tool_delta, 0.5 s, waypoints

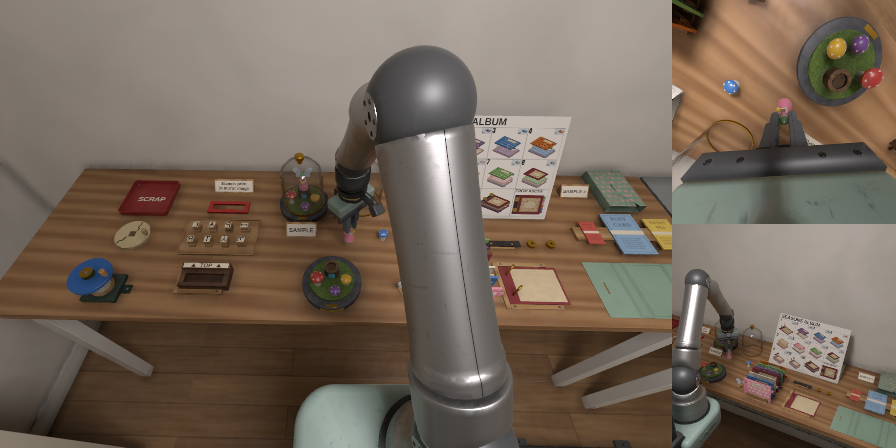R 36 652 512, 0 100 1, -75 0 -66, 13. Base. Head 0 52. Camera 767, 0 78 62, 100 0 0

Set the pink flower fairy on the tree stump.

R518555470500501597487 B500500500 E500500
